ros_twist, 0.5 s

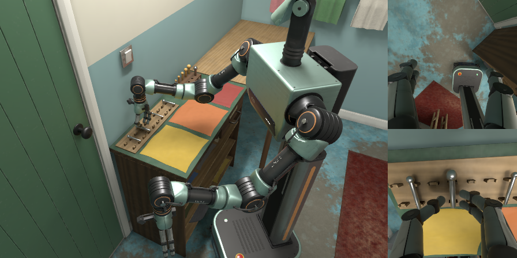R 549 -415 862, 0 -1 -100, -65 -76 1, 26, tips 0 -22 145, 12 21 146, -12 21 146. L 545 237 894, 0 0 -100, 0 -100 0, 126, tips 0 75 145, 12 -74 147, -12 -74 147. Base. Camera 581 764 1828, -19 -73 -66, -97 24 1

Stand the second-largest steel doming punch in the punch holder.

right_twist: {linear: {x: -0.001, y: 0.000, z: -0.012}, angular: {x: 0.00, y: 0.00, z: 0.00}}
right_gripper: {position: 0.026}
right_thumb: {thumb_x: 0.000, thumb_y: 0.000, thumb_z: 0.000}
right_index: {index_x: 0.000, index_y: 0.000, index_z: 0.000}
right_middle: {middle_x: 0.000, middle_y: 0.000, middle_z: 0.000}
left_twist: {linear: {x: 0.000, y: 0.000, z: 0.000}, angular: {x: 0.00, y: 0.00, z: 0.00}}
left_gripper: {position: 0.126}
left_thumb: {thumb_x: 0.000, thumb_y: 0.000, thumb_z: 0.000}
left_index: {index_x: 0.000, index_y: 0.000, index_z: 0.000}
left_middle: {middle_x: 0.000, middle_y: 0.000, middle_z: 0.000}
cmd_vel: {linear: {x: 0.000, y: 0.000}, angular: {z: 0.000}}
